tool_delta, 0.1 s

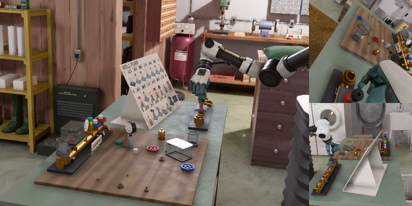R 238 480 1745, 0 100 0, -41 0 -91, 17, tips 15 25 124, 15 69 125, 6 44 74, -10 40 66, -22 39 59. Base. Camera 1482, 1 28 96, 100 -4 0

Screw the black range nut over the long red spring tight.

R500501499500500485501t500500500i500500500m500500500r500500500l501500499 B500500500
